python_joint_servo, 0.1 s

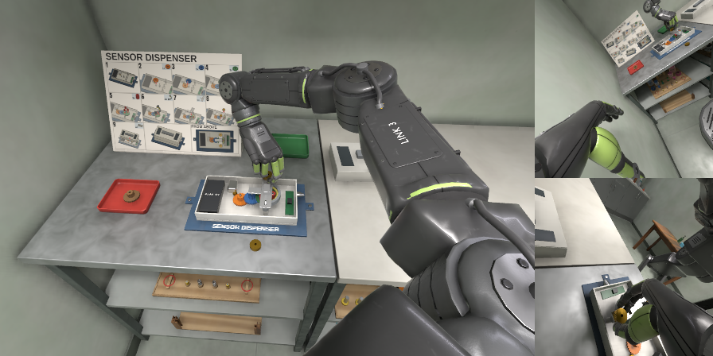R joints 94 37 -112 59 115 -109 -160, 478 -333 877, 1 1 -100, -100 0 -1, 22, tips 15 28 125, 24 65 126, 6 65 126, -10 40 66, -21 39 59. L joints -19 69 71 122 106 -106 -8, 268 415 1075, 0 0 -100, -85 53 0, 96, tips 15 12 123, 21 -106 124, 4 -106 125, -13 -107 122, -28 -104 102. Torso joints 374. Base. Head -36 45. Camera 87 -47 1345, 57 -41 -71, -59 -81 0
right.servo_j([1.642, 0.650, -1.950, 1.028, 2.014, -1.909, -2.795])
right.gripper.move(0.022)
right.move_thumb(0.015, 0.028, 0.125)
right.move_index(0.024, 0.065, 0.126)
right.move_middle(0.006, 0.065, 0.126)
right.move_ring(-0.010, 0.040, 0.066)
right.move_little(-0.021, 0.039, 0.059)
left.servo_j([-0.337, 1.196, 1.233, 2.131, 1.853, -1.851, -0.136])
left.gripper.move(0.096)
left.move_thumb(0.015, 0.012, 0.123)
left.move_index(0.021, -0.106, 0.124)
left.move_middle(0.004, -0.106, 0.125)
left.move_ring(-0.013, -0.107, 0.122)
left.move_little(-0.028, -0.104, 0.102)
torso.move(0.374)
base.move(0.000, 0.000, 0.000)
head.move(-0.628, 0.788)

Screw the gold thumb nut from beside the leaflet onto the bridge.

right.gripper.move(0.006)
right.move_thumb(0.015, 0.031, 0.124)
right.move_index(0.024, 0.061, 0.126)
right.move_middle(0.006, 0.062, 0.126)
head.move(-0.625, 0.788)
